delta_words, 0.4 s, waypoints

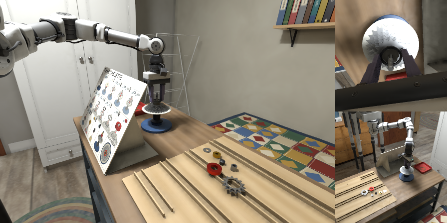R -42 235 728, 0 100 -1, -82 -1 -57, 43. Base. Camera 377, 1 38 93, 100 -3 0

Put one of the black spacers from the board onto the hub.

R right 1 down 10 close 10 B500500500
